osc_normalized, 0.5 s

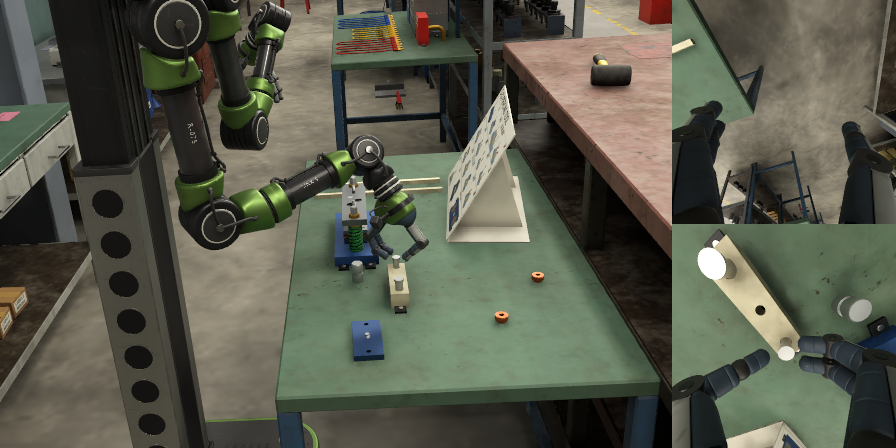R 461 -77 56, -1 0 -100, -87 50 0, 28, tips 0 -23 130, 12 22 131, -12 22 130. L 101 620 254, -6 15 -99, -91 39 12, 126, tips 0 75 145, 12 -74 147, -12 -74 147. Base. Camera 405 -1564 822, -4 91 -41, 100 2 -6

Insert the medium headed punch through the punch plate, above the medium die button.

[0.000, 0.000, -0.010, 0.000, 0.000, 0.000, 0.69, 0.000, 0.027, 0.001, 0.000, -0.029, 0.001, 0.000, -0.030, 0.000, 0.000, 0.000, 0.000, 0.000, 0.000, 0.000, -1.00, 0.000, 0.000, 0.000, 0.000, 0.000, 0.000, 0.000, 0.000, 0.000, 0.000, 0.000, 0.000]
